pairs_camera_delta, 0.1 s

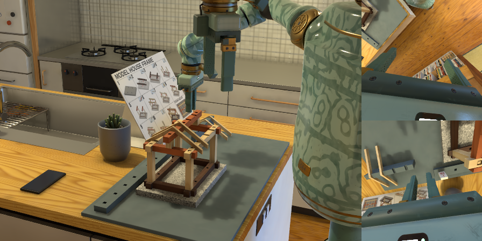R 34 -45 1727, -1 94 35, -40 32 -86, 21. L 69 -84 953, -1 94 35, 21 34 -92, 110. Base. Camera 732, 1 -94 -34

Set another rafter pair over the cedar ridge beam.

R: position x=+12 y=-4 z=+52 rotation rx=+0.1 ry=+0.0 rz=+0.0 | L: position x=+0 y=+0 z=+0
